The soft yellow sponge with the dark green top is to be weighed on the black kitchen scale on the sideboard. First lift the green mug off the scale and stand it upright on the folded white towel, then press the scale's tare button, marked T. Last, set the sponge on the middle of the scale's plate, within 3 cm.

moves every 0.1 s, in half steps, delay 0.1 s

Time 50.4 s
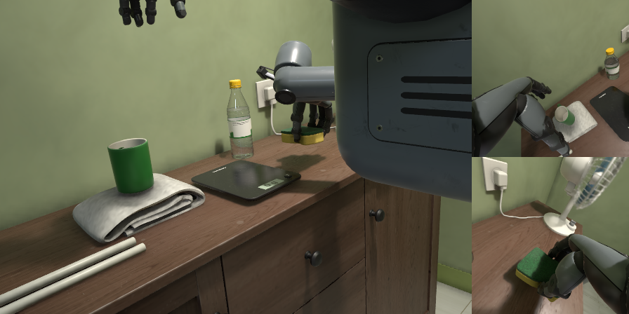C517 R533569495485598515571500570046t517511624i526574625m506574625r485571621e601531422 L468493434500600500567499426096t517513622i529394623m506393625r482393621e448462335

R405500446500484500500t500503500e449512498
R405500446498484501500i500497500e446510497
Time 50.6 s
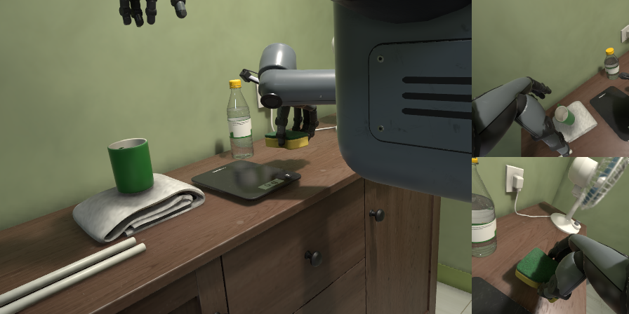C517 R523569489485598515567499574047t517510624i526574625m506573625r485569622e595532422 L468494434500600500567499426096t517513622i529394623m506393625r482393621e448462335

R407500447498484501500t500504500i500498500e445506496
R413504447500484500500r500498499e447504495
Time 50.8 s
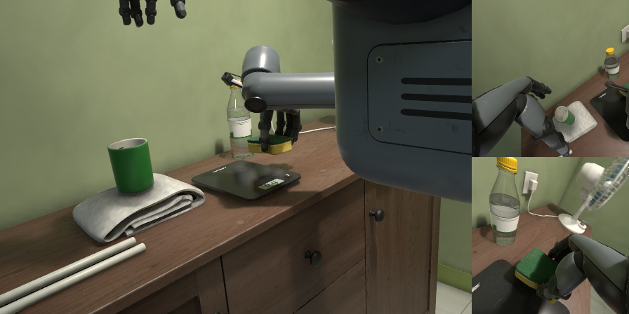C517 R512569483484598513562500578049t517508624i526574625m506573625r486568622e589533422 L468494434500600500567499426096t517513622i529394623m506393625r482393621e448462335

R421508454500486500500t500504500e451504494
R440522464500488500500e462506492
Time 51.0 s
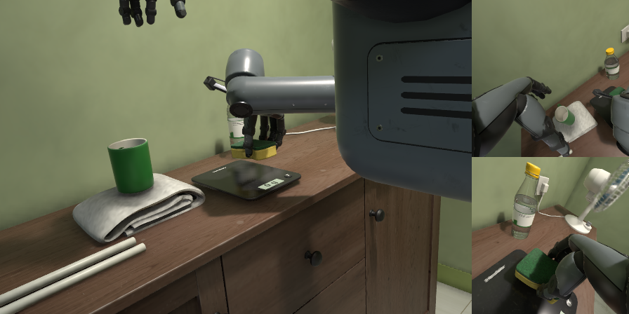C517 R503570477483598512557499582049t516508624i526574625m506573625r486568621e583533421 L468493434500600500567499426096t517513622i529394623m506393625r482393621e448462335

R460534476498488501500
R480536488500490503500
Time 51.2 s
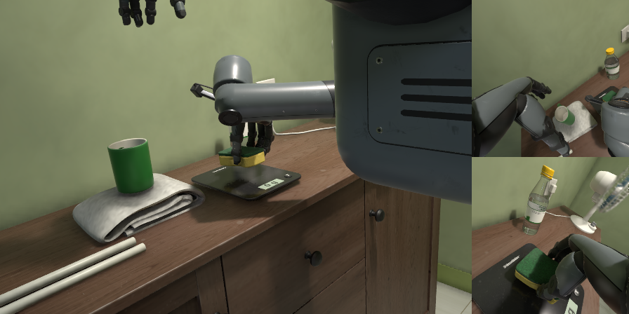C517 R497573474483598512554499584050t516507624i526574625m506573625r486568621e578534420 L468494434500600500567499426096t517513622i529394623m506393625r482393621e448462335

R492528494501494502500
R499516498500498500500
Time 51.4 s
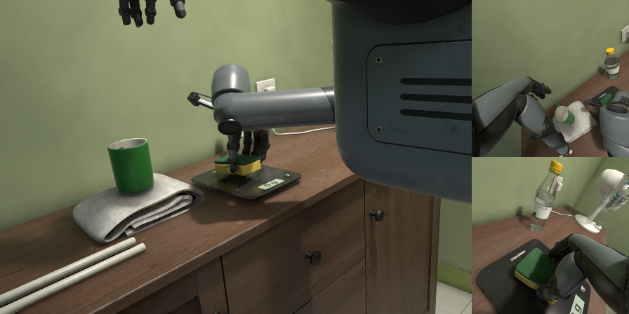C517 R495577473482598511551500586050t516507624i526574625m506573625r486568621e577535419 L468493434500600500567499426096t517513622i529394623m506393625r482393621e448462335

hold
hold
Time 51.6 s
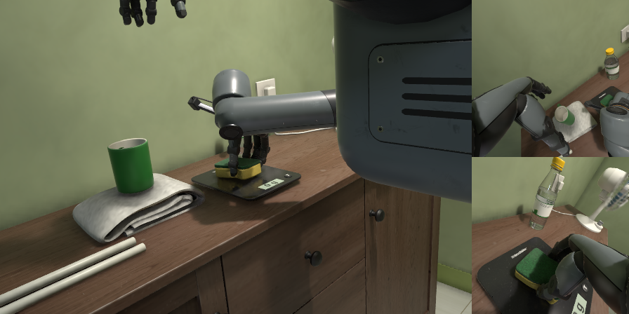C517 R495578473482598511551500586050t516507624i526574625m506573625r486568621e577535419 L468493434500600500567499426096t517513622i529394623m506393625r482393621e448462335

hold
Rt500504500i500499500m500499500r500499500
R502496499t500499500i501506501m500507501r499508502
Rt500488500i502519502m500520502r498522502
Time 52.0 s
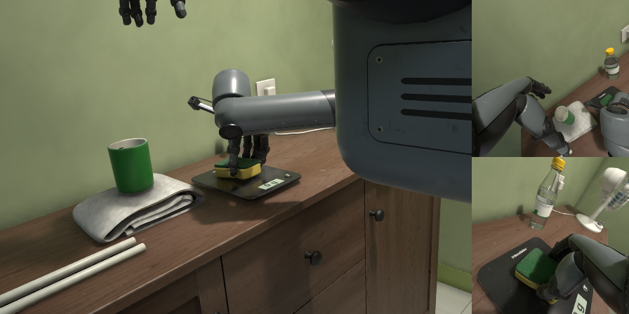C517 R495578473482598511551500586050t516507624i526574625m506573625r486568621e577535419 L468493434500600500567499426096t517513622i529394623m506393625r482393621e448462335

R500496500t500482499i503528499m500527501r497529501
Rt501484498i502523497m500522500r497528499
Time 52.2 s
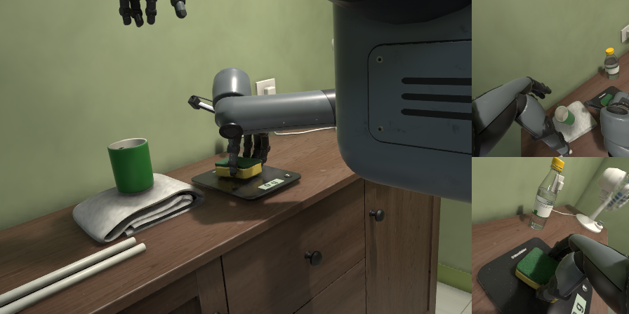C517 R495577472482598511550500586061t516503624i527582627m506580626r485576623e578535419 L468493434500600500567499426096t517513622i529394623m506393625r482393621e448462335

R500494500i501514497m500517498r498517498
R500476500m500509498r499511498
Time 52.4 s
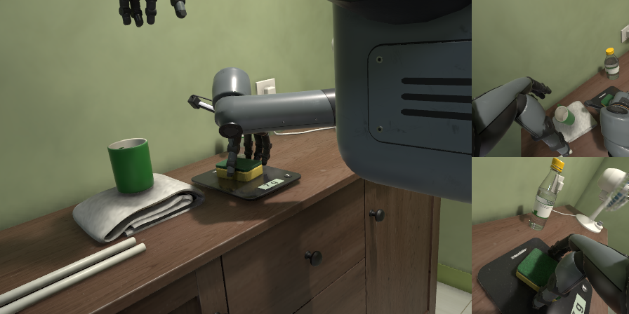C517 R495577472482598511551500586092t516490623i528600625m506598627r483596623e578535419 L468493434500600500567499426096t517513622i529394623m506393625r482393621e448462335

R503452497
R514430491r500503499
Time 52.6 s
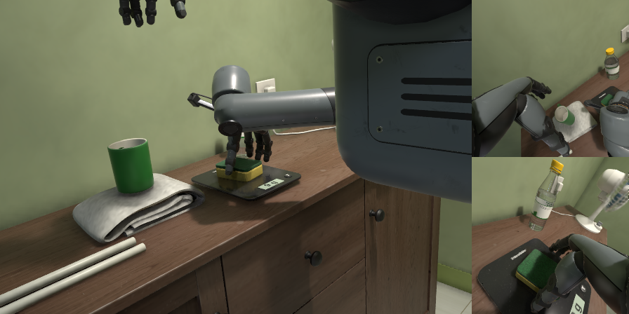C517 R495575473482598511551500586096t517488622i529605624m506605625r482604622e577535419 L468494434500600500567499426096t517513622i529394623m506393625r482393621e448462335

R527416483e523486515
R546422471e540490511
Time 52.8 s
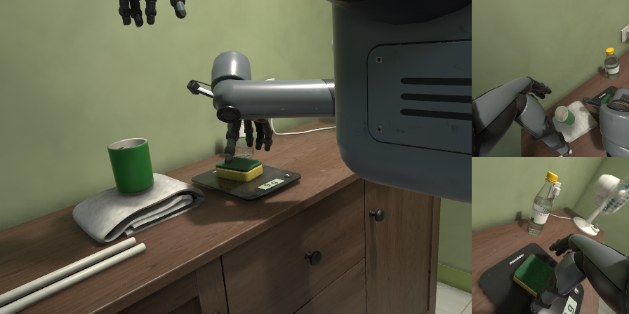C517 R496567472482598511551500586096t517487622i529606623m506607625r482607621e579534420 L468494434500600500567499426096t517513622i529394623m506393625r482393621e448462335

R559434462
R559450462
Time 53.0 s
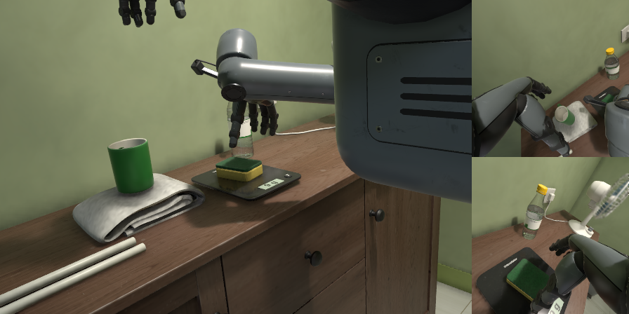C517 R501558469482598511550500586096t517487622i529606623m506607625r482607621e583533422 L468493434500600500567499426096t517513622i529394623m506393625r482393621e448462335

R552462468e543500499
R538474477e541480516
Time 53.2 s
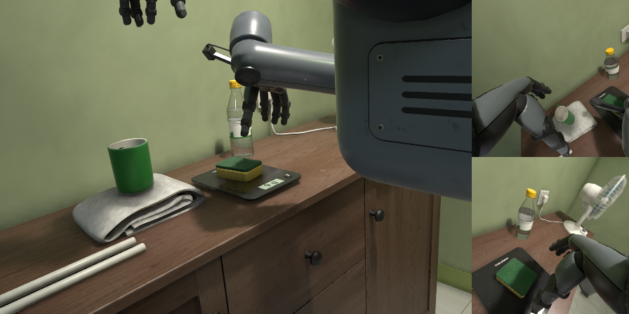C517 R507552465481598511551500586096t517487622i529606623m506607625r482607621e588533421 L468493434500600500567499426096t517513622i529394623m506393625r482393621e448462335

R526484484e537462527
R514492491e522470521
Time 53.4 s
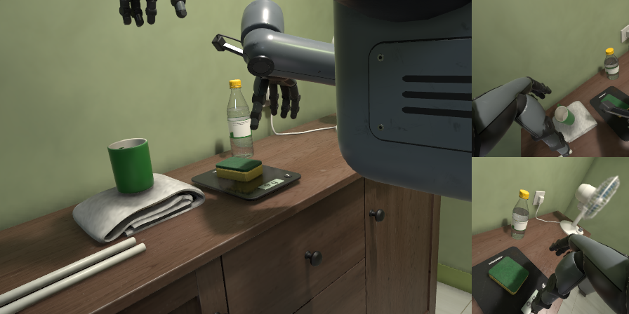C517 R512549462481598511551500586096t517487622i529606623m506607625r482607621e593532422 L468493434500600500567499426096t517513622i529394623m506393625r482393621e448462335

hold
hold
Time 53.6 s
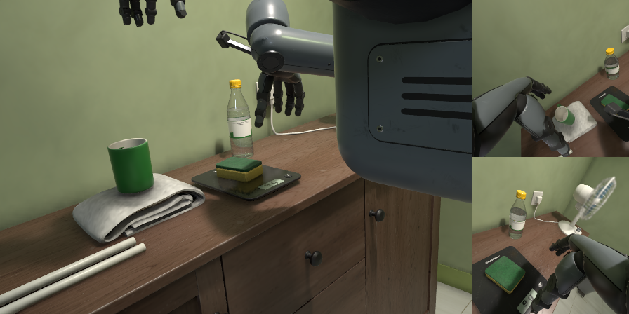C517 R514548461482598511551500586096t517487622i529606623m506607625r482607621e596528425 L468493434500600500567499426096t517513622i529394623m506393625r482393621e448462335

hold
hold
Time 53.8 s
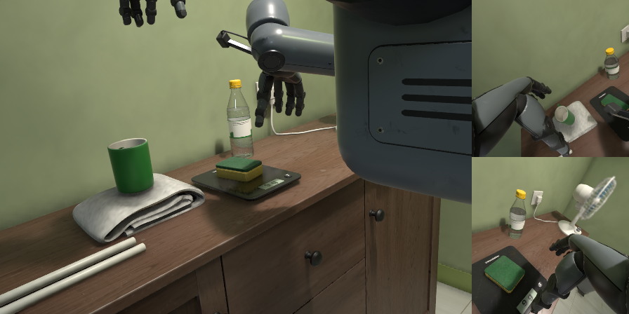C517 R514548461482598511551500586096t517487622i529606623m506607625r482607621e596528425 L468493434500600500567499426096t517513622i529394623m506393625r482393621e448462335

hold
hold
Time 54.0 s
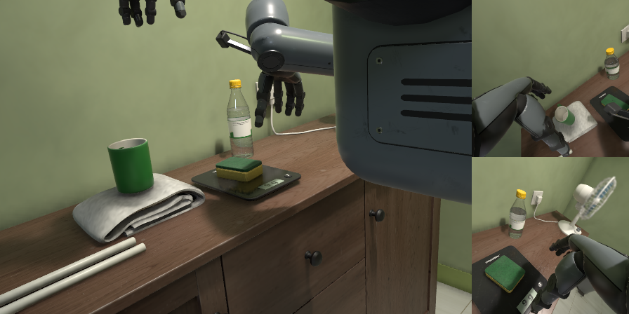C517 R513548461482598511551500586096t517487622i529606623m506607625r482607621e596528425 L468493434500600500567499426096t517513622i529394623m506393625r482393621e448462335

hold
hold
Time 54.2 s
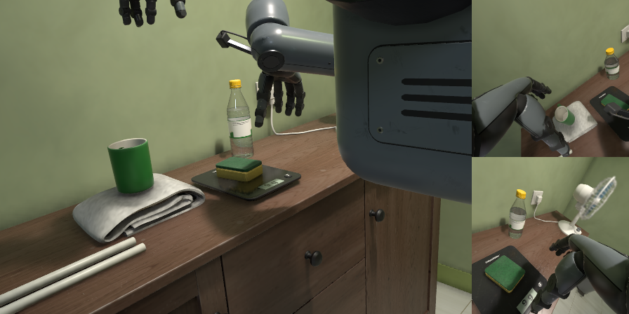C517 R514548461482598511551500586096t517487622i529606623m506607625r482607621e596528425 L468493434500600500567499426096t517513622i529394623m506393625r482393621e448462335

hold
hold
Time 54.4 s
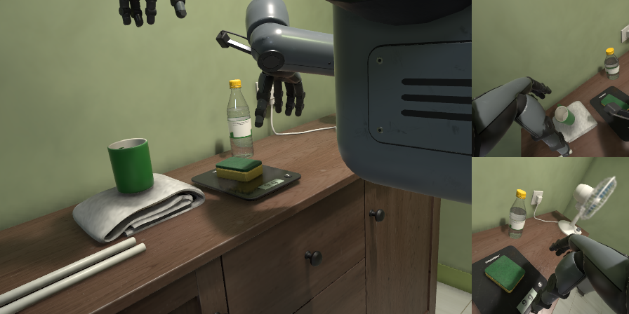C517 R514548461482598511551500586096t517487622i529606623m506607625r482607621e596528425 L468493434500600500567499426096t517513622i529394623m506393625r482393621e448462335

hold
hold
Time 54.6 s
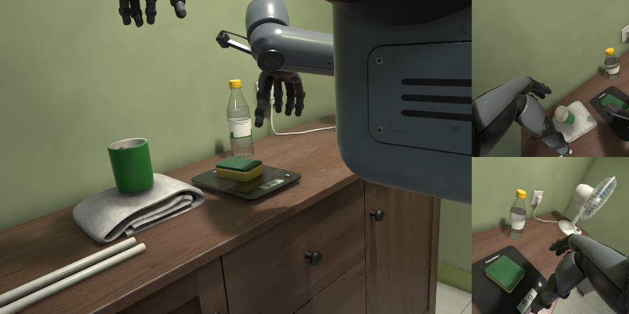C517 R513548461482598511551500586096t517487622i529606623m506607625r482607621e596528425 L468493434500600500567499426096t517513622i529394623m506393625r482393621e448462335

done
